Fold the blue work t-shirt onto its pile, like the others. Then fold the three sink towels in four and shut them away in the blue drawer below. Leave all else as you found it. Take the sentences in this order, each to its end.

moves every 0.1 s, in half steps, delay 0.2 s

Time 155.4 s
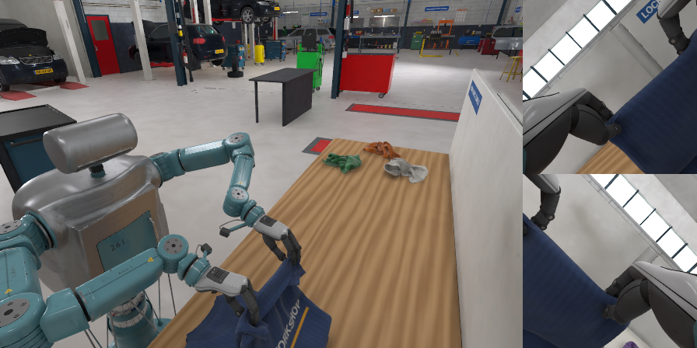C527 R492646356546586477577448462005t505532624i521549625m502555627e396617327 L517646398542586472429551548002t521459623i520441626m507444626e480603496

R471526514500498497500e490510493 L471528516499498499500
R473528512499498496500 L473528515499498499500
R474528511 L473530515499498499500e501510501
R474530511499498499500 L473530515500498497500
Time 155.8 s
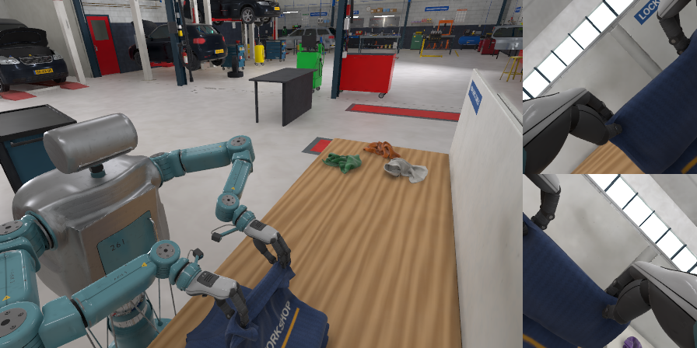C527 R487652359548585477576447463005t505532624i521549625m502555627e394620325 L510651401544585471429553547002t521459623i520441626m507444626e481607498

R474532511499498499500 L474530514499498496500
R476530509499498499500 L474532514
R480528508499498499500 L479528512499498499500
R484524507 L483522511499498499500
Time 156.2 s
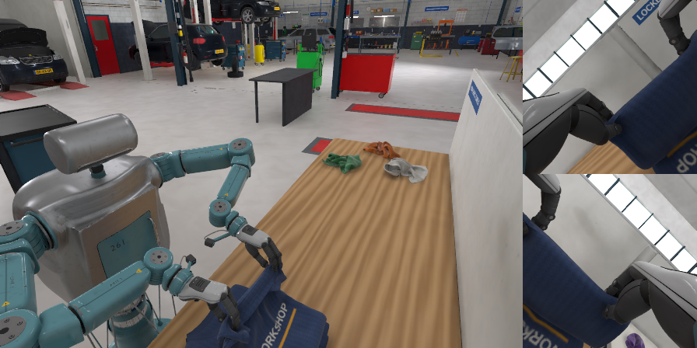C527 R481658361550584477575445464005t505532624i521549625m501555627e392625324 L505658403546584471430555546002t521459623i520441626m507443626e481610498

R489518505499500499500 L489520508499498499500
R491512503 L493514507
R496506501 L496508504
R497504500
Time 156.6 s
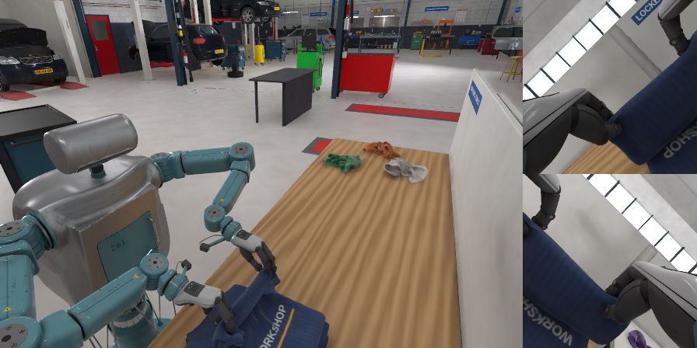C527 R478662363551583477575444465005t505532624i521549625m501555627e391628324 L501662405547583470430556545002t521459623i520441626m507443626e482613497

hold
hold
hold
hold
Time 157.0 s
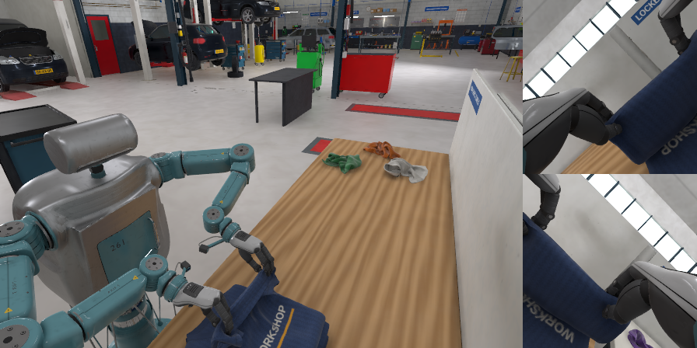C527 R478663363551583476575444465005t505532624i521549625m501555627e391628324 L501663405547583470430556545002t521459623i520441626m507443626e482614497

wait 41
R507492496 L507492499
R514484492501498501500e501480499 L516484493500500503500
R523474489 L526474489
R529466484501500504500 L531468486503500503500e499472501
R536460482501502504500 L539462482503502503500e497468497
R539456482501502504500 L541458480503502503500e496468493
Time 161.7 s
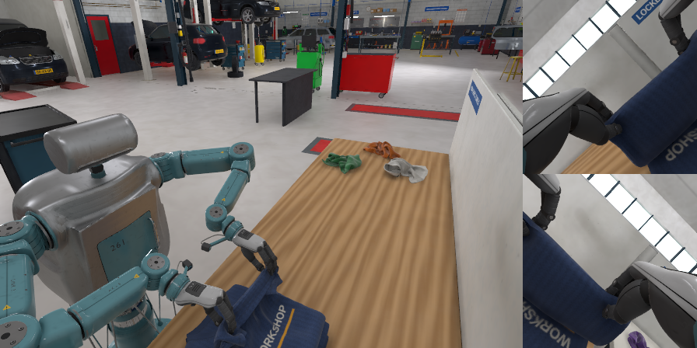C527 R481660361550584477576445465005t505532624i521549625m501555627e392624324 L504659404546584470430555545002t521459623i520441626m507444626e481610497

R540454481501502504500 L544454480503502503500
R540454481 L544454480501502504500
R540456478503502503500 L544456480
R541456480503502503500 L544456480501502501500
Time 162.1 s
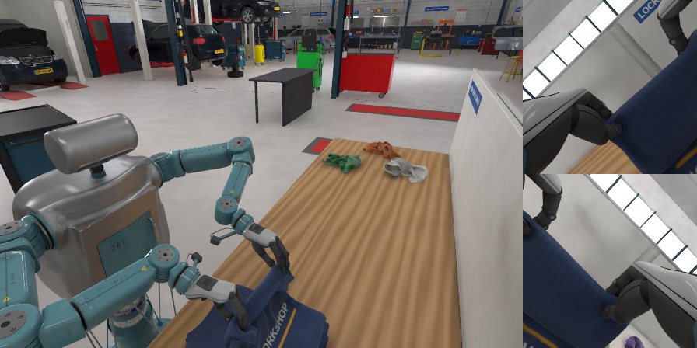C527 R489651357547585477577448463005t505532624i521549625m501555627e395618326 L513651399543586472429552548002t521459623i520441626m507444626e481604496

R541452480500502503500 L544456480503502503500
R539452479500502503500 L544452480e493470481
R539450479501502501500 L544450480501502501500
R539448479501502501500e519470520 L543448478501504501500
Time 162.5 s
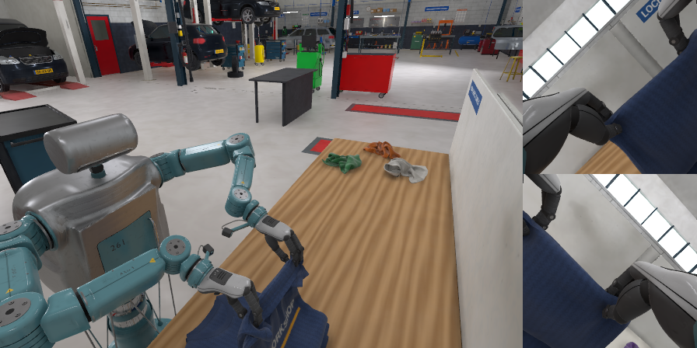C527 R497642353544587478578450461005t505532624i521549625m502555627e399614329 L522642395541587472428549549002t521459623i520441626m507444626e480600492

R539448479501502501500e518464522 L544450480
R540450481501502501500e522470526 L544452480501502501500
R541456480501502501500 L546458478501502501500
R543464478 L547464477
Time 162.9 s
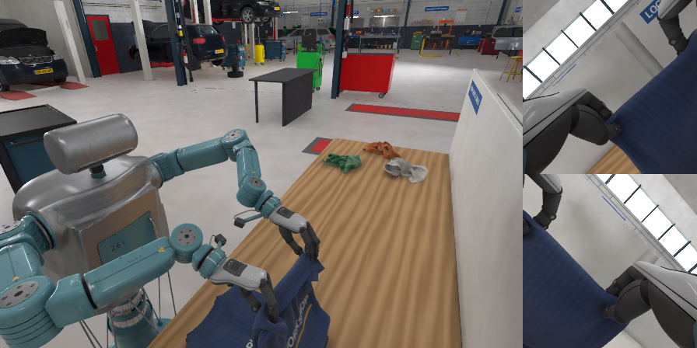C527 R505632349542588478578452459005t505532624i521549625m502555626e403608333 L531632390539588472429548551002t521459623i520441626m507444626e478595487

R546474475500502500500 L550476477
R549482475m504483491 L551484475
R546488475 L547492477
R540492478 L541496480
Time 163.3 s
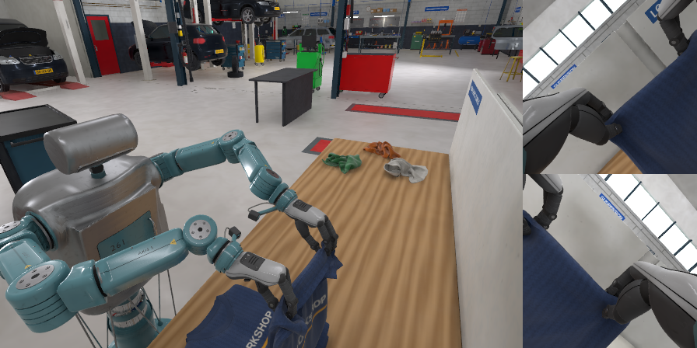C527 R515626344541589478578453458005t505532624i521549625m502555626e408606340 L540626385538588472429547552002t521459623i520441626m507444626e477596478

R531494484t515543480i497475486 L533496485
R523496489 L524498491
L513498496
R504498496 L506498500
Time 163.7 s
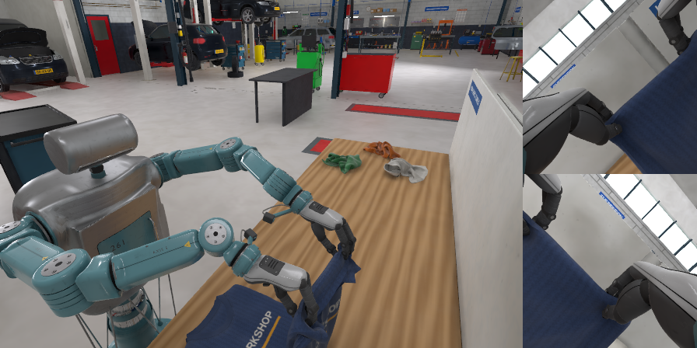C527 R522625340541588478578453458005t505532624i521549625m500554626e413606346 L548625381538588472429547552002t521459623i520441626m507444626e476599470

hold
R500498500 L501500501500500500500
hold
hold
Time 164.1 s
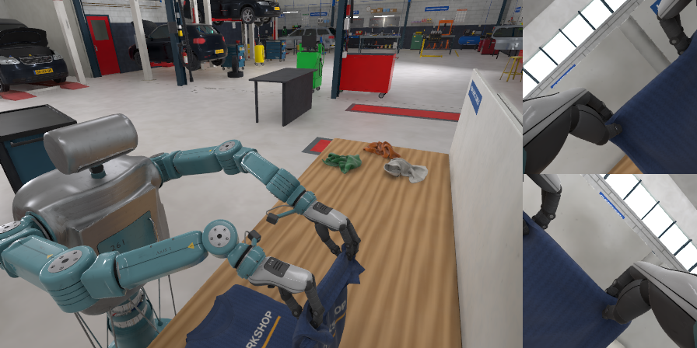C527 R523625340541588478578453458005t505532624i521549625m501554626e413606347 L549625380538588472429547552002t521459623i520441626m507444626e476599469

hold
R499506499 L501508501
R497516500500498500500 L500518503
R494524503 L496526504e504502510
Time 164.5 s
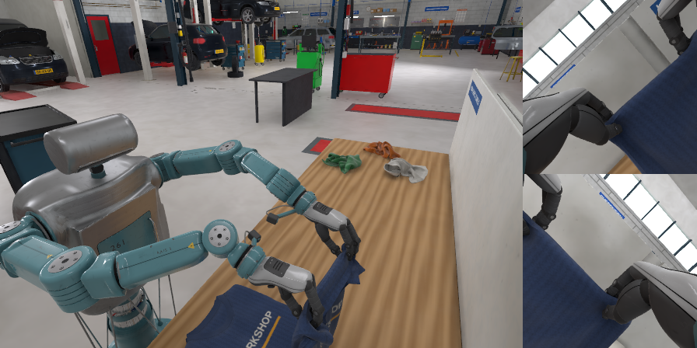C527 R523625340541588477578453458005t505532624i521549625m501554626e413607347 L549625380538588472429547552002t521459623i520441626m507444626e476599469

R489526505 L491528506e504500516
R479526510 L479526512e507492527
R469524514500498497500e477506464 L469528519499498499500e509494541
R463522516 L461526523
